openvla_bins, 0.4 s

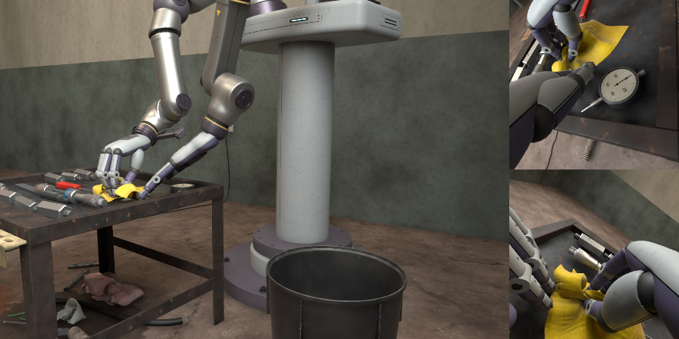R -311 50 931, -10 99 -13, -51 -17 -84, 0, tips 18 49 134, 24 67 139, 5 62 138, -12 55 133. L -136 62 924, 12 98 16, 99 -13 3, 34, tips 61 -114 82, 33 -159 106, 5 -170 111, -22 -160 106. Camera 211, 0 -99 -15

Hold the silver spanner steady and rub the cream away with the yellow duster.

134 129 124 128 128 128 1 128 128 128 128 128 128 128 128 128 128 128 128 128 128 128 128 128 128 71 128 128 128 128 128 128 128 127 127 128 128 128
